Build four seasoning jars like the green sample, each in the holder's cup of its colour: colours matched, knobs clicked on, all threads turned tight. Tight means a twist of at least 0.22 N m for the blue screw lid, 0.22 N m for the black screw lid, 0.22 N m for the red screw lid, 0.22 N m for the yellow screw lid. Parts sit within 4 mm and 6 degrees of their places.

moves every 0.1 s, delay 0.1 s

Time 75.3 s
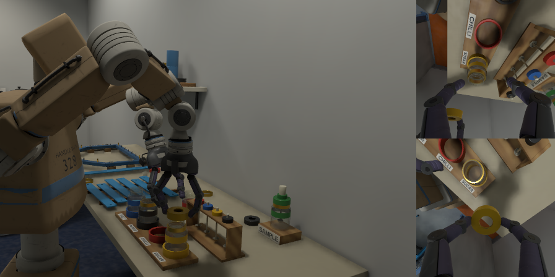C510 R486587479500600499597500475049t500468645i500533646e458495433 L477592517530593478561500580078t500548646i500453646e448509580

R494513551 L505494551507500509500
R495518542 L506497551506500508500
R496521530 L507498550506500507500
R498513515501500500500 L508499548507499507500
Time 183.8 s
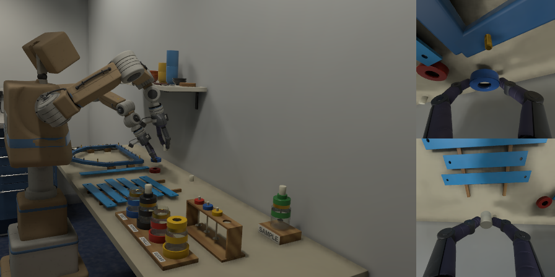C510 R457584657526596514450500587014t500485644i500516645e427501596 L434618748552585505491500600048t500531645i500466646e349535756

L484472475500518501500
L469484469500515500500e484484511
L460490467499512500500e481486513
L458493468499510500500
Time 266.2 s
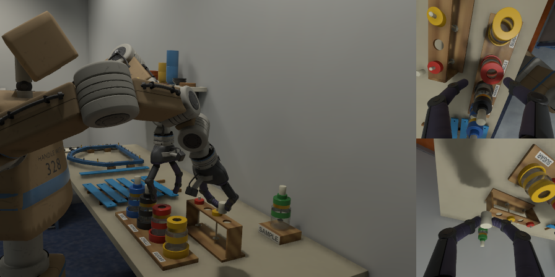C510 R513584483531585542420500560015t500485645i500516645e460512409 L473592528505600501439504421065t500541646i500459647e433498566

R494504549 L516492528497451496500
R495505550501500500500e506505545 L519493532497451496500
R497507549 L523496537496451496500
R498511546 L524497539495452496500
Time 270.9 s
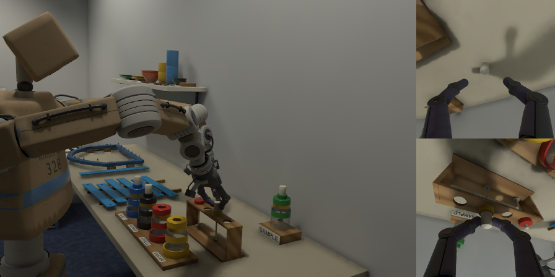C510 R511599522532585542421500561014t500485645i500516645e464523445 L512613580529596504485500599065t500541646i500459647e442535594

R498514498t500535478i500450459
Rt500537475i500449461
Rt500538474i500448459
Rt500539473i500447457
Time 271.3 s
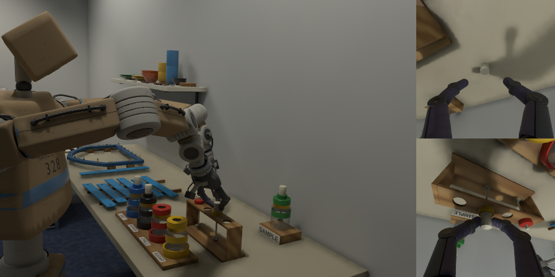C510 R511599522533584543421500561014t500486644i500516645e464524444 L512613580529596504485500599065t500541646i500459647e442535593

R498512499t500539472i500447456
Ri500446455
hold
R498511498
R498506498
R498500499
R498495499
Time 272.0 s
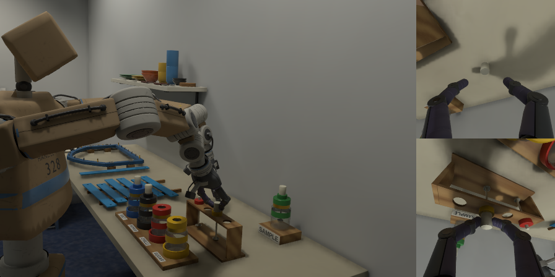C510 R511599522532584543420500561014t500486644i500517645e464524444 L512614580529596504485500599065t500541646i500459647e442535593

R498489499
R498484499e497490502
R498485498
R498490498
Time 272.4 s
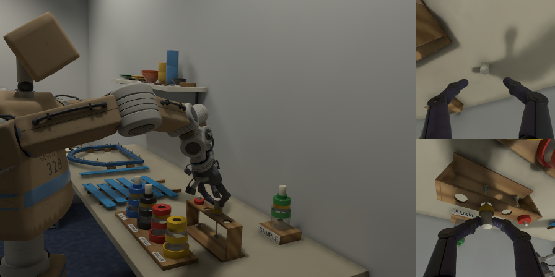C510 R511596522532585542420500561014t500486644i500517645e463521445 L513613580529596504485500599065t500541646i500459647e442535594

hold
hold
hold
hold
R499488499502500500500 L495505498t500488500i500512500
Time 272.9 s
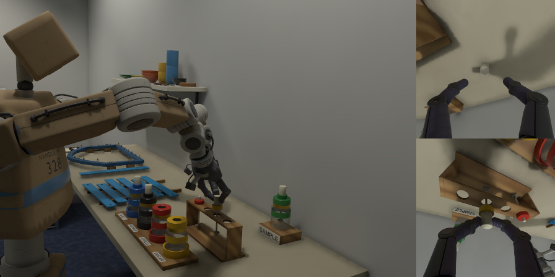C510 R511594522532585542420500561014t500486644i500517645e463519445 L513613580529596504485500599065t500541646i500459647e442535594

R499477499503500500500 L492511497
R499471498 L493509498t500493500i500507500
R499469499 Lt500488497i500518495
R499470499 Lt500497500i500504500
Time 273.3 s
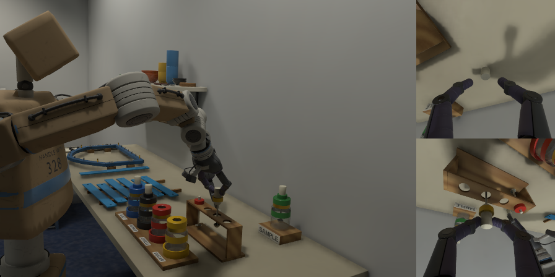C510 R511586522532584544420498561014t500486644i500517645e462516443 L511617579529596504485500599045t500531646i500469647e442537595

R497471498500501500500 Lt500487497i500519495
R492473494500511500500 Lt500503502i500495502
R485476489500521501500 Lt500504501
R478481486500525501500t500538474i500446455e488481503
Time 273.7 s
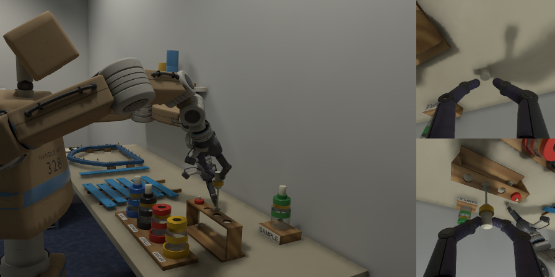C510 R510574521535584542425498566014t500486644i500517645e459509443 L511617580529596504485500599022t500521645i500482644e442537596

R475487484500524500500
R483493489500515499500
R493497495
hold
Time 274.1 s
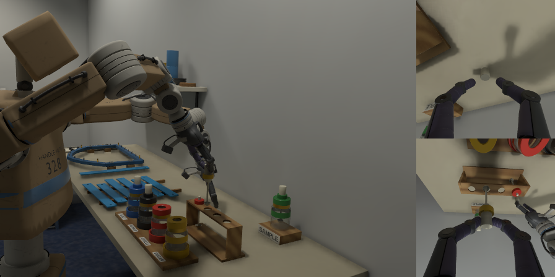C510 R503569516545584531447498585014t500486644i500517645e455502443 L511617580529596504485500599038t500528646i500473647e442537595

L499499498
hold
L498498499
L499502500500501499500
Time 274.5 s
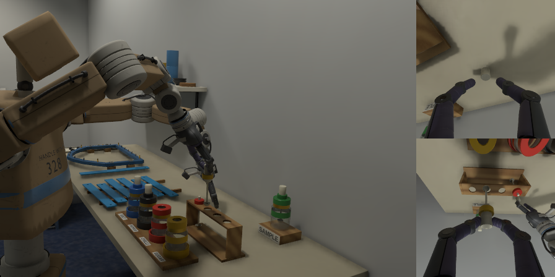C510 R503569515546584530449498586014t500486644i500517645e455502443 L511617579529596504485500599038t500528646i500473647e442537595

L502511500
L505518499
L505518499
L503513499
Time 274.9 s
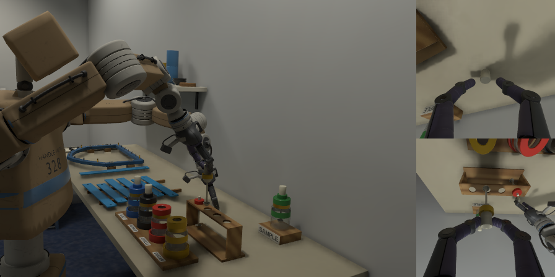C510 R503569515546584530448498586014t500486644i500517645e455502443 L512622580530595504486500599038t500528646i500473647e442540594

L500506499
hold
hold
Lt500495500i500505500
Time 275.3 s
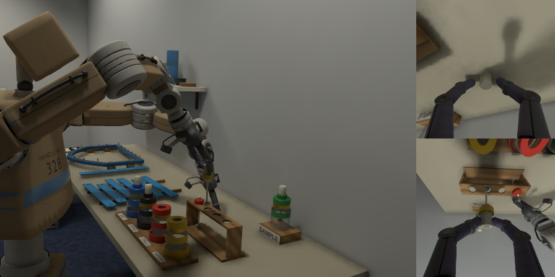C510 R503569515546584530448498586014t500486644i500517645e455502443 L514626580530595504486500599038t500528646i500473647e443543592

Lt500488500i500512500
Lt500488500i500512500
Lt500496499i500507498
Lt500483492i500527487
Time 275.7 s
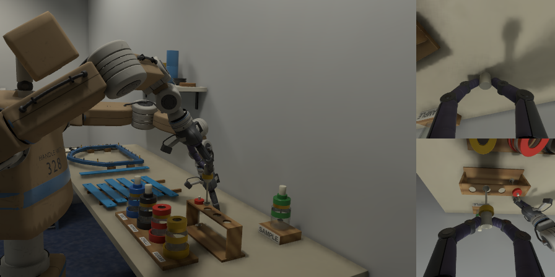C510 R503569515546584530448498586014t500486644i500517645e455502443 L514626580530595504486500599019t500518646i500482647e443543592

Lt500469482i500544471
R497498498 L498497499t500461474i500552458
R488492492 L497486498t500460472i500552455
R477487484500501501500 L495474495
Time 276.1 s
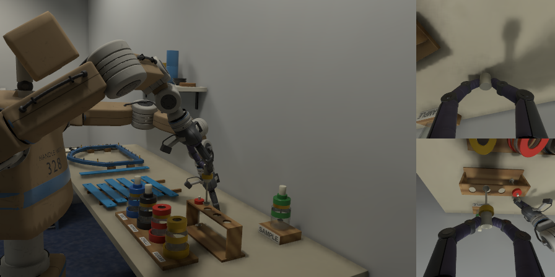C510 R502569515546584530448498586014t500486644i500517645e455502443 L513625580530595504486500599015t500516644i500484645e443542593

R466493476 L491465486i500553454e499478499
R462504473 L487463478500499500500t500462474
R464511474 L488466475
R471513479e500498486 L490474478
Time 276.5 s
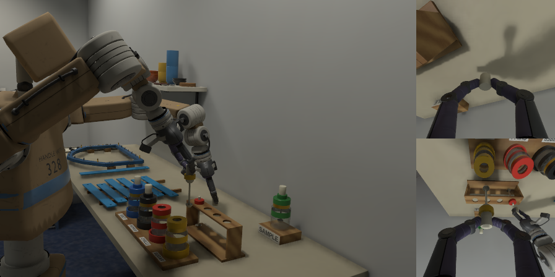C510 R489568505546584530449498586014t500486644i500517645e454499433 L510611573530595504486500599014t500515644i500484645e442534594

R482509488e500498493 L494485487
R492503495e501500498 L497493495
hold
R499499499499500501500
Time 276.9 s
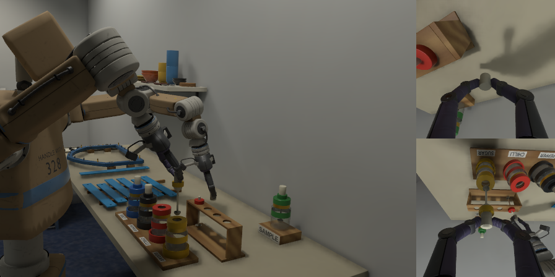C510 R483571501546584529449498586014t500486644i500517645e454498429 L509606569530595504485500599014t500515644i500484645e442530592

hold
hold
R498502499
R499507499500500501500
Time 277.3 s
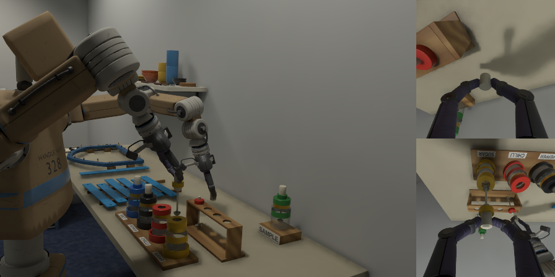C510 R483571500545584529449498586014t500486644i500517645e454498429 L509606569530595504485500599014t500515644i500484645e442530592

R499512499
R499516499
R498522499
R499527499
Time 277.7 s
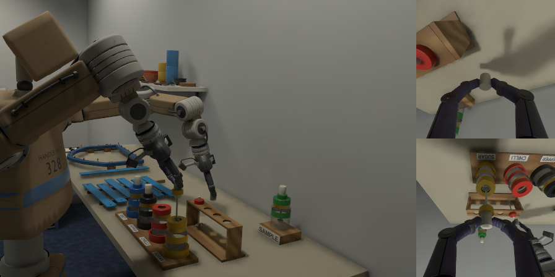C510 R483578500544585529449497586014t500486644i500517645e456500430 L509606569530595504485500599014t500515644i500484645e442530592

R499529500
R499530500
R498526499
R498521498
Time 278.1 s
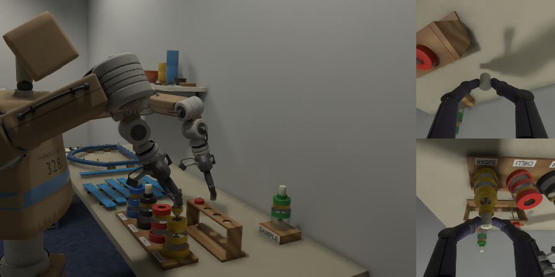C510 R483590501544585529449497586014t500486644i500517645e460508433 L509606569530595504485500599014t500515644i500484645e442530592

R498512499
hold
hold
hold
R499499499
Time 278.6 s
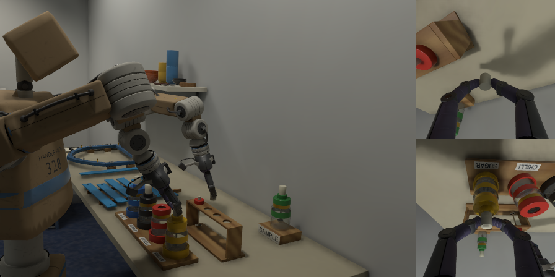C510 R483595500544585529449498586014t500486644i500517645e462512434 L509606569530595504485500599014t500515644i500484645e442530592

Rt500521489i500467482 L495491496e500492496
Rt500499500i500499500 L490478491e496479497
Rt500498500i500502500 L485469483e494470494
R499498499t500497500i500503500 L482469474499500500500e494467488
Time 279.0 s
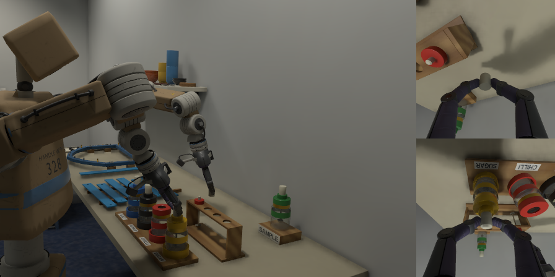C510 R483595500544585529449497586016t500485644i500517646e462512434 L507602567530595504486500599014t500515644i500484645e441526592

R495492497t500497500i500503500 L481472466e494468482
R489480493e492483495 L481478463e497477479
R481478482t500498500 L482488465499501500500
R475489469t500497501i500502501 L486504474
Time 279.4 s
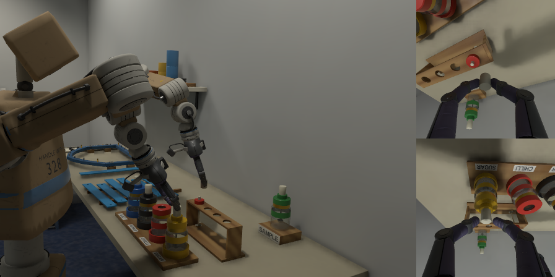C510 R480590498544585529449497586024t500480645i500521646e460508433 L499590552531595503486501599014t500515644i500484645e439513586

R474500463t500496501 L492511484
R477507464 L497506493
R484507473i500501500
R491503487
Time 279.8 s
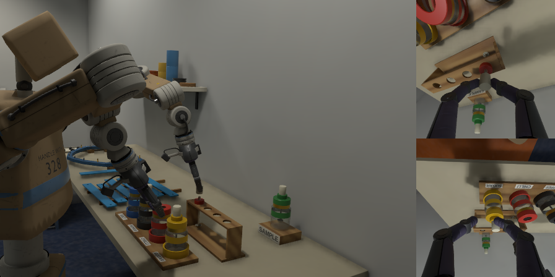C510 R471591483545585529449497586029t500477646i500523647e458505423 L497593546531595502486502599014t500515644i500484645e440513583

Rt500499500i500501500
hold
hold
hold
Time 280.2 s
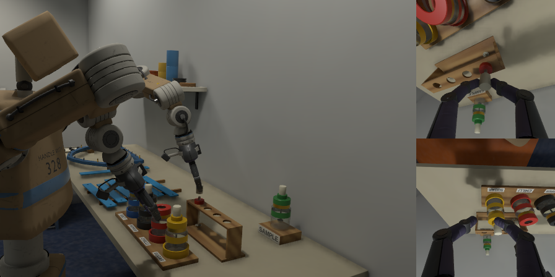C510 R470591482544585529449497586031t500476646i500524647e458505421 L497593546531595502486502599014t500515644i500484645e440513583

hold
R499499501 L499499501
hold
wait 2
L498502500
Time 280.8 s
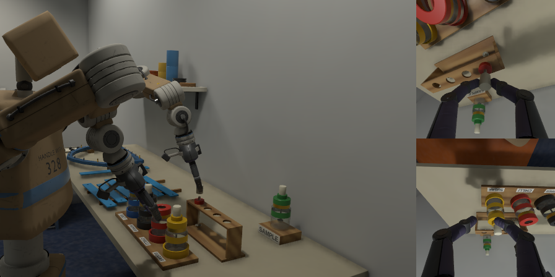C510 R470591482544585529449497586031t500476646i500524647e458505421 L497593547531595502486502599014t500515644i500484645e440514583

L498505500
L499507500
L499507500
L498508499
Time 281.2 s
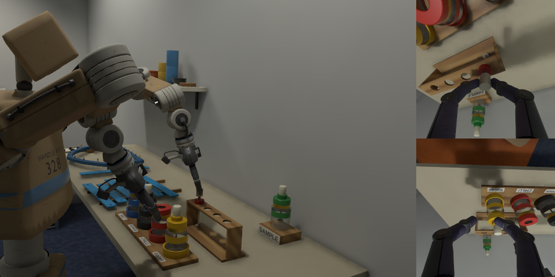C510 R470591482544585529449497586031t500476646i500524647e458505421 L497596547531595502486502599014t500515644i500484645e441515583

L498507500
hold
L499500500
hold
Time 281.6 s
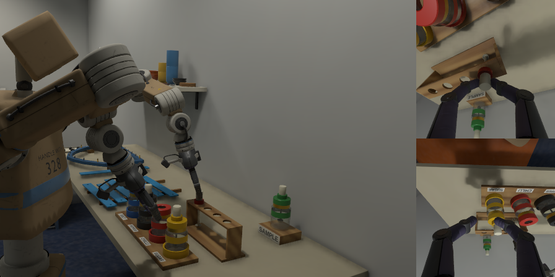C510 R470591482544585529449497586031t500476646i500524647e458505421 L497599546531595502486502599014t500515644i500484645e441517584

hold
L498504500
L498507500
L498511500
L499514500
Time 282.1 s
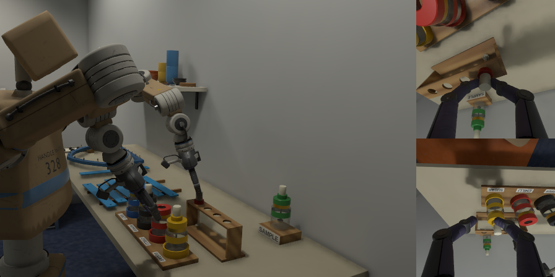C510 R470591482544585529449497586031t500476646i500524647e458505421 L497599546531595502486502599014t500515644i500484645e441517584

hold
hold
R500499501 L499506500
L499500500
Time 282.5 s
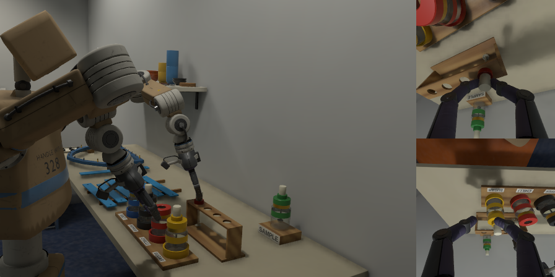C510 R470591482544585529449497586031t500476646i500524647e459505421 L497599546532595502486502599014t500514643i500484645e442518584

L499495500
L498489500
L498485500
L497485500
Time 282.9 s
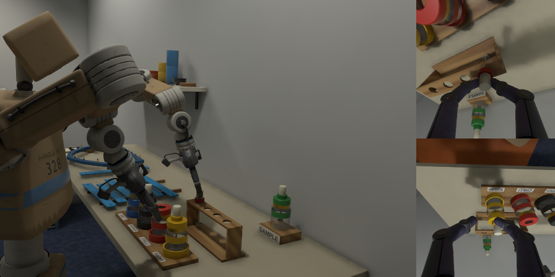C510 R470591482544585529449497586031t500476646i500524647e458505421 L497597546531595502486502599014t500515644i500484645e441516583

L498490500
hold
L499498500
hold
L499497500
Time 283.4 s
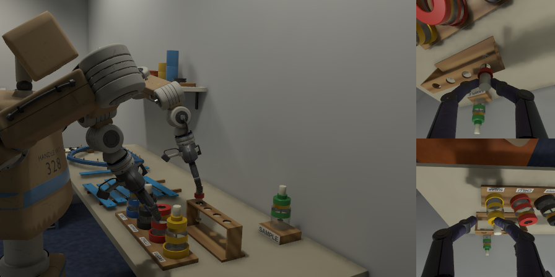C510 R470591482544585529449497586031t500476646i500524647e458505422 L497594547531595502486502599014t500515644i500484645e440514583

L499488500499500500500
L499478500e494487499
L499471500e490478495
L498469500e490478493
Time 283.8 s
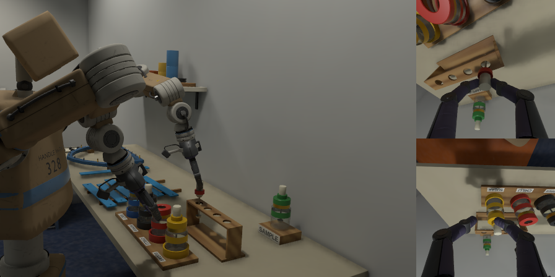C510 R470591482544585529449497586031t500476646i500524647e458505422 L497589547531595501486503599014t500515644i500484645e439511583

L498469500e491482494
L497471498e492485493
L489472493500500500500e489481492
L478473486e486479493
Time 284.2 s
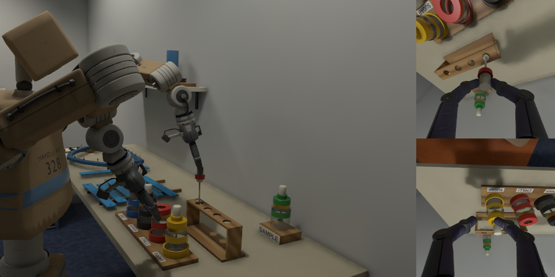C510 R470591482544585529449497586031t500476646i500524647e458505422 L497577546531595501486503599014t500515644i500484645e435503581

L467477477e484477491
L459483469500500500500e484478487
L456488465e487483485
L457495466
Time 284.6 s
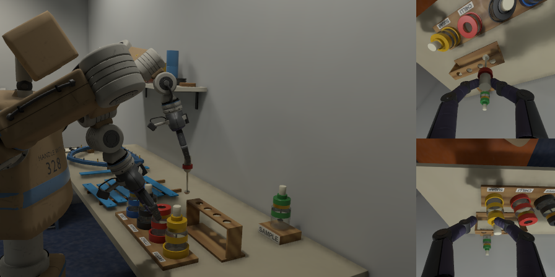C510 R470591482544585529449497586031t500476646i500524647e458505422 L485568537531595501486503599014t500515644i500484645e428493577

L465507473
L474515481
L487512490
L495504497
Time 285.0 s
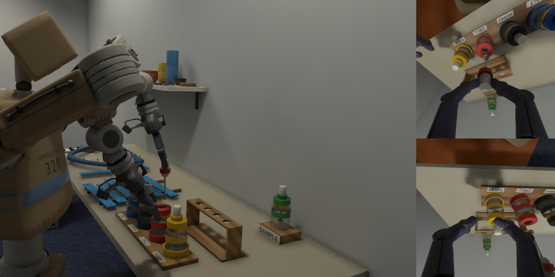C510 R470591482544585529449497586031t500476646i500524647e458505421 L470570525532595502486503599014t500515644i500484645e427491572

hold
hold
hold
L500503501500500501500
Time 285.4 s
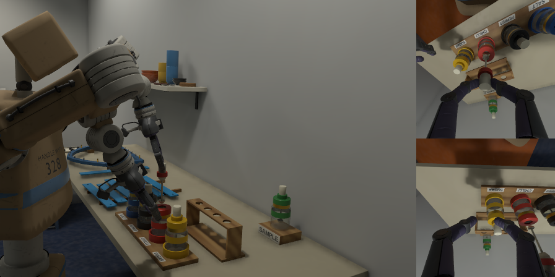C510 R470591482544585529449497586031t500476646i500524647e458505422 L470571524531595501486503599014t500515644i500484645e427491571

L501507501500500502500
L501510501
L500514501
L498522501
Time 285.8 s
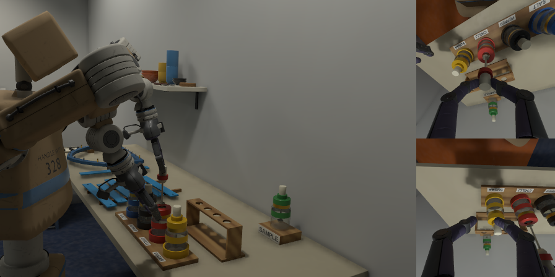C510 R470591482544585529449497586031t500476646i500524647e458505422 L470574524529596501486503599014t500515644i500484645e429493571

L498527500
L499531500e512515496
L499531501
L498528501
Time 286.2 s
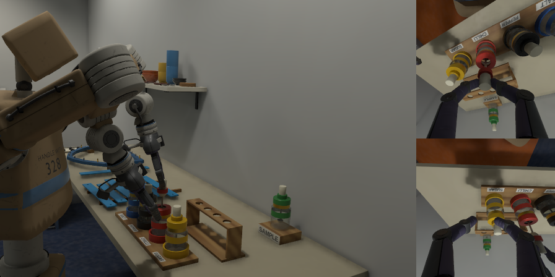C510 R470591482544585529449497586031t500476646i500524647e458505422 L470585524529596501486503599014t500515644i500484645e434498571

L498522500
L499513500
hold
hold
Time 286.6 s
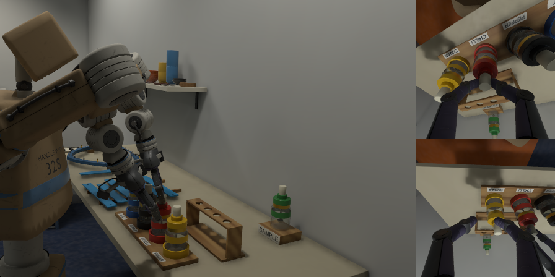C510 R470591482544585529449497586031t500476646i500524647e458505422 L470595524529596501486503599014t500515644i500484645e437504570

hold
Lt500470482i500545469
L499499500t500489495i500518493
Lt500501500i500500501
L498497501t500503500i500497500
L496487501t500503500i500497500
L494474501
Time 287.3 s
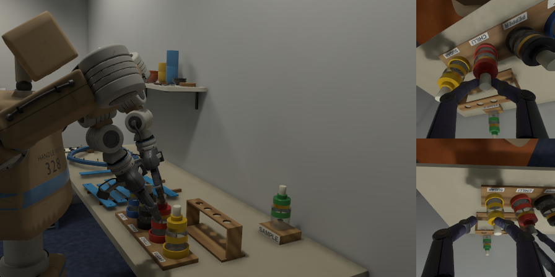C510 R470591482544585529449497586031t500476646i500524647e458505422 L470595524529596501486503599020t500518644i500482646e437504570

L494462500
L496456500i500498500
L498453500t500503501i500497500e480476502
L499454500t500504502i500497501e479476500
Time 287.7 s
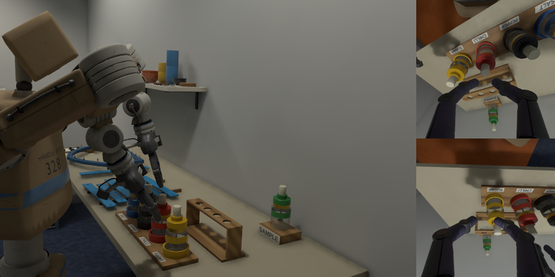C510 R470591482544585529449497586031t500476646i500524647e458505422 L468581524530596501486503599023t500519644i500480646e432496572

L499459500e477477497
L499466500t500502501e480482496
L499479500i500499500e488490497
Lt500501500
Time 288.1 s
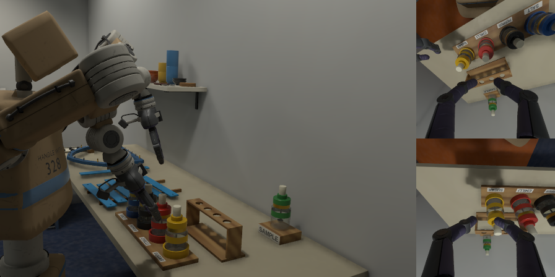C510 R470591482544585529449497586031t500476646i500524647e458505422 L468565524529596501486503599030t500523646i500477647e422486571

hold
hold
hold
hold
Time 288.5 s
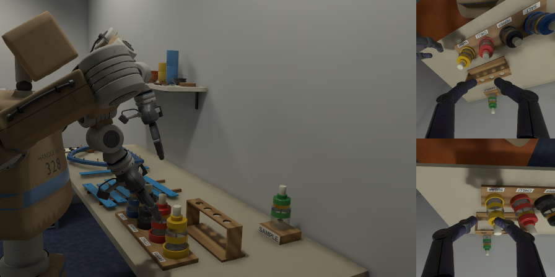C510 R470591482544585529449497586031t500476646i500524647e458505421 L469562524529596501486503599031t500524646i500476647e421485570

hold
hold
hold
hold
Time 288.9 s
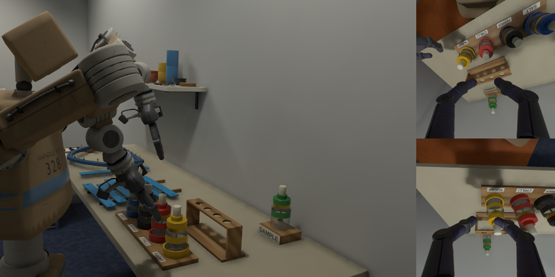C510 R470591482544585529449497586031t500476646i500524647e458505422 L468562524529596501486503599031t500524646i500476647e421485570

hold
hold
hold
hold
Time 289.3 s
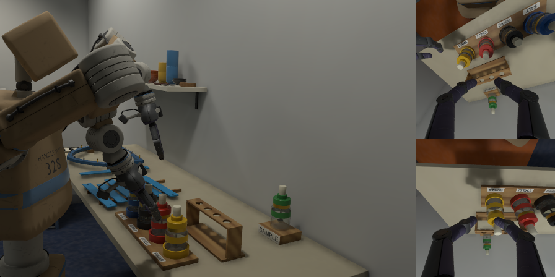C510 R470591482544585529449497586031t500476646i500524647e458505422 L469562524529596501486503599031t500524646i500476647e421485570

done
